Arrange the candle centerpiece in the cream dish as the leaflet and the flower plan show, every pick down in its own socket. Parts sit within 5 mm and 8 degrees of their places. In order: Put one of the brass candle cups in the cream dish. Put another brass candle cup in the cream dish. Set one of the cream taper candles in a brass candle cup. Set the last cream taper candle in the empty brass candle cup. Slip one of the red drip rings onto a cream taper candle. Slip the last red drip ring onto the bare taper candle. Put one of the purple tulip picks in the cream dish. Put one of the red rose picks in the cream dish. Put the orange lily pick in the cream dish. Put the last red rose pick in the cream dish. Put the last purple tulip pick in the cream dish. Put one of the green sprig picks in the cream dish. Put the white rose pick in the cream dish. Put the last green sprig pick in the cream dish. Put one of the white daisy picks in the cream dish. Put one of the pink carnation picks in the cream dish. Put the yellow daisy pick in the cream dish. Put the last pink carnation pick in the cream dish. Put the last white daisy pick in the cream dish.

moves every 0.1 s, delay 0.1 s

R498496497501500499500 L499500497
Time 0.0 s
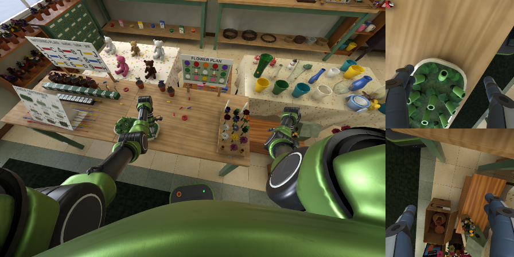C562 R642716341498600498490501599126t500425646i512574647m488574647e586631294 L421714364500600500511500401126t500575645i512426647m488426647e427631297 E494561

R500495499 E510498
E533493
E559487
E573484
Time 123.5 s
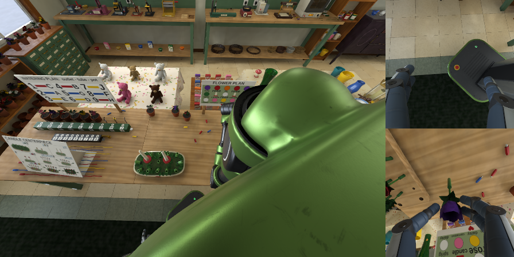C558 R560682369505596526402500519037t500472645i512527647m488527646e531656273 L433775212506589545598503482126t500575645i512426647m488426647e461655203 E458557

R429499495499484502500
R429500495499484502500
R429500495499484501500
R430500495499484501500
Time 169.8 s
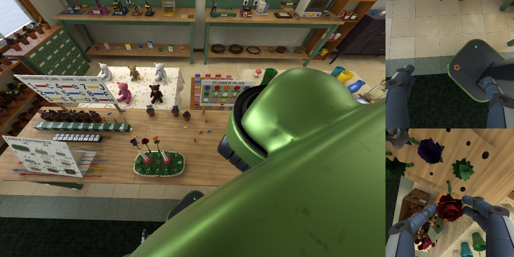C558 R646691373513599509447499585046t500468645i512531646m488532646e573633316 L433775212506589545598503482126t500575645i512426647m488426647e460655203 E458557

R454472527503481502500
R445478523502479503500
R440483517501478504500
R436488510500478504500
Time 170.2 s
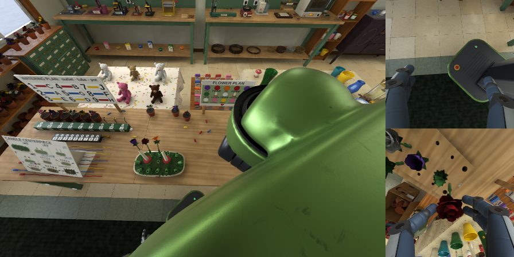C558 R628681383507599514427495568046t500468645i512531646m488532646e562639314 L433775211506589545598503482126t500575645i512426647m488426647e460655202 E458557

R434492503499479504500
R434494497499479505500
R434496493498479505500
R434497490498479505500
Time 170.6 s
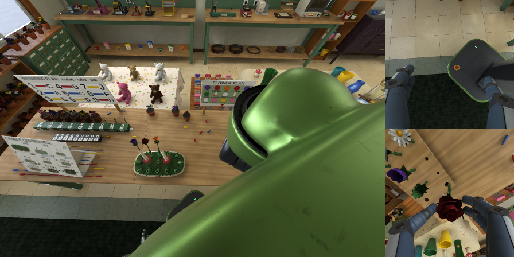C558 R605678384499599514413492548046t500468645i512531646m488532646e552646308 L433775211506589545598503482126t500575645i512426647m488426647e460655203 E458557

R433498488498479505500
R434498485499479505500
R434498484499478505500
R435497483499478505500
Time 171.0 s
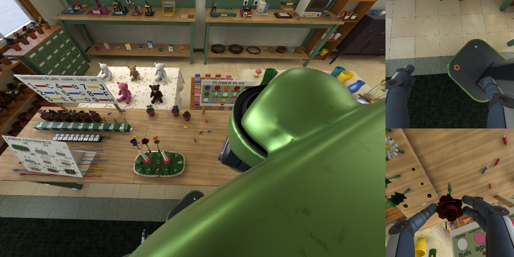C558 R584677380492599511405489528046t500468645i512531646m488532646e544650302 L433775211506589545598503482126t500575645i512426647m488426647e460655203 E458557

R435497483499478505500
R435497483499479505500
R435498483499479505500
R435498483500479505500
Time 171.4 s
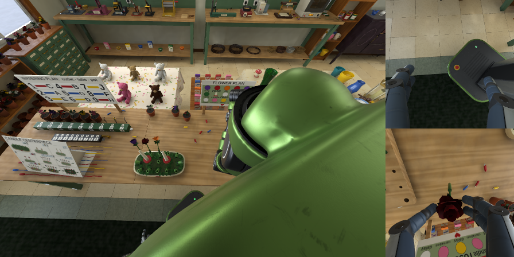C558 R562676375485599506401484503046t500468645i512531646m488532646e537653293 L433775212506589545598503482126t500575645i512426647m488426647e460655203 E458557

R435498483500478505500
R435497483500478505500
R434497482500478505500
R434498482500479506500
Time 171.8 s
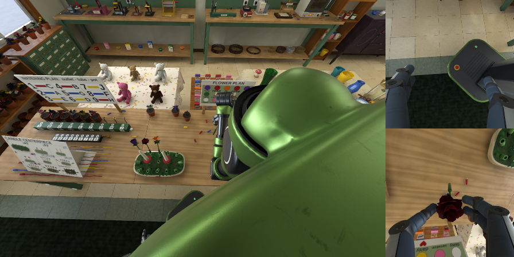C558 R539675370479598501405480477046t500468645i512531646m488532646e532655285 L433775212506589545598503482126t500575645i512426647m488426647e460655203 E458557

R434498482500479506500
R435498483500479506500
R434498483500479505500
R434499483500479505500
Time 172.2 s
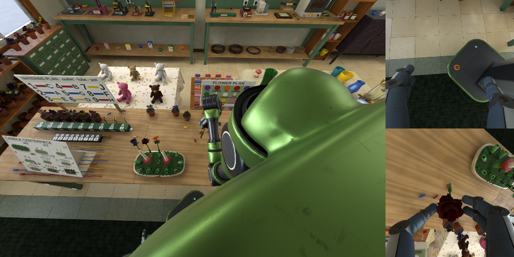C558 R516674365474596495415475454046t500468645i512531646m488532646e530656280 L433775212506589545598503482126t500575645i512426647m488426647e461655203 E458557

R434499483499479505500
R434500483499479506500
R434501483499479505500
R434504482499479505500
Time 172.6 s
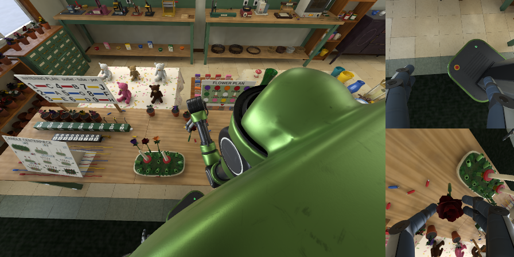C558 R493674359471595487430470435046t500468645i512531646m488532646e528656280 L433775212506589545598503482126t500575645i512426647m488426647e461655203 E458557

R434506482499479505500
R436511481498479505500
R439516481498479504500
R448521481498481503500
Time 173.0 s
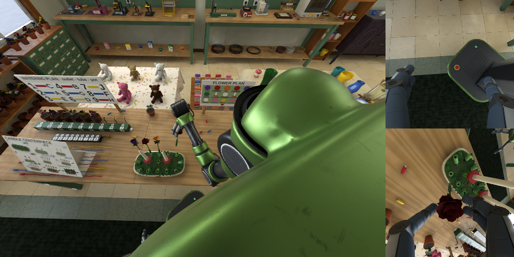C558 R471676353471593478450466420046t500468645i512531646m488532646e524655282 L433775212506589545598503482126t500575645i512426647m488426647e461655203 E458557

R461524483499486503500
R476521487500492502500
R488514492
R496506496500499501500
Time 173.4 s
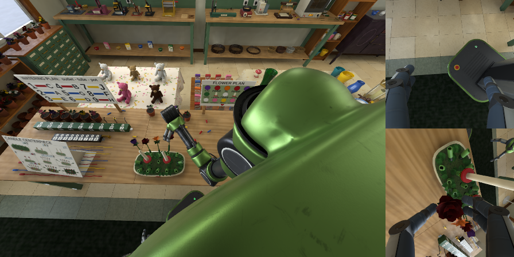C558 R459684348473592472464464414046t500468645i512531646m488532646e522655282 L433775212506589545598503482126t500575645i512426647m488426647e461655203 E458557

hold
R500501499
hold
hold
hold
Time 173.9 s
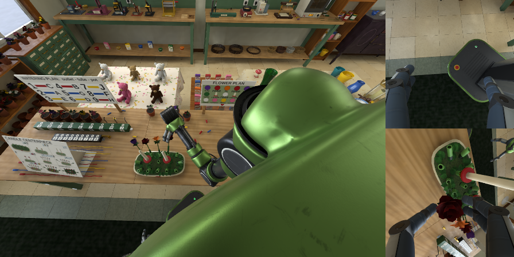C558 R458685348473592472465463414046t500468645i512531646m488532646e522655282 L433775212506589545598503482126t500575645i512426647m488426647e461655203 E458557

hold
R500500499
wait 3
R501501498
R500503497
R500505497501500499500
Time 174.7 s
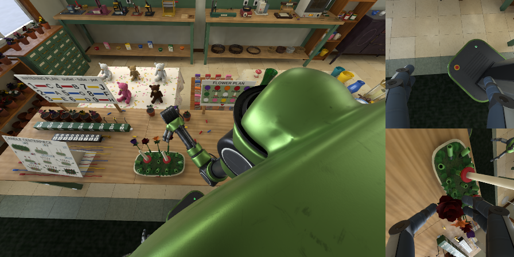C558 R458685348473592472465463414046t500468645i512531646m488532646e522655282 L433775212506589545598503482126t500575645i512426647m488426647e461655203 E458557

R500506496501499498500
R500506496
R499506496
R499507496
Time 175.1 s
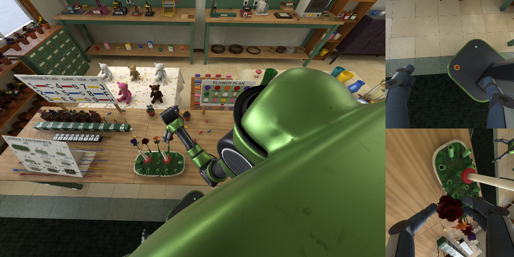C558 R458686348474593473465465413046t500468645i512531646m488532646e522655282 L433775212506589545598503482126t500575645i512426647m488426647e461655203 E458557

R499507495
R499508495
R499507495
R500507496
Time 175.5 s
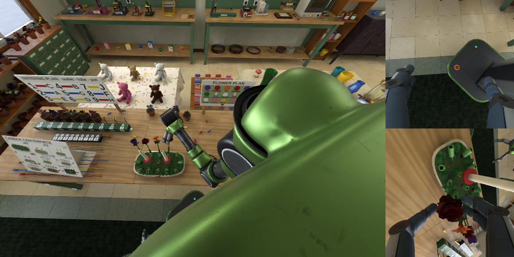C558 R458688347474593473465465413046t500468645i512531646m488532646e523655281 L433775212506589545598503482126t500575645i512426647m488426647e461655203 E458557

R500507496
R499507496
R499507495
R499507495
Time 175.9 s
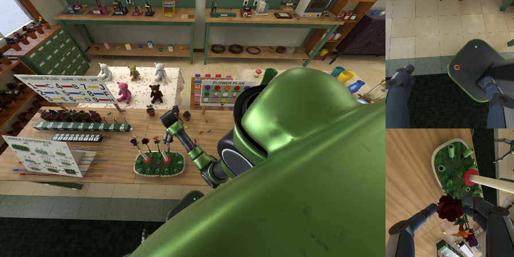C558 R458691346474593473465465413046t500468645i512531646m488532646e523655280 L433775212506589545598503482126t500575645i512426647m488426647e461655203 E458557

R499508495
R499507496
R499507496
R499507496
